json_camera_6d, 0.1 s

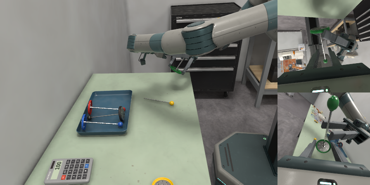R 194 -124 1118, -46 68 -58, -84 -54 4, 67. L 226 -189 1088, 93 12 34, -23 -50 83, 40. Camera 609, -7 -85 -52
{"right": {"position": [0.194, -0.124, 1.118], "rotation": [0.282, -0.504, -0.817, -0.841, -0.539, 0.042], "gripper": 0.067}, "left": {"position": [0.226, -0.189, 1.088], "rotation": [-0.269, 0.856, 0.441, -0.234, -0.502, 0.833], "gripper": 0.040}}

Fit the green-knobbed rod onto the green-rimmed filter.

{"right": {"position": [0.189, -0.122, 1.118], "rotation": [0.239, -0.462, -0.854, -0.863, -0.504, 0.031], "gripper": 0.057}, "left": {"position": [0.220, -0.190, 1.082], "rotation": [-0.345, 0.820, 0.458, -0.265, -0.553, 0.790], "gripper": 0.040}}
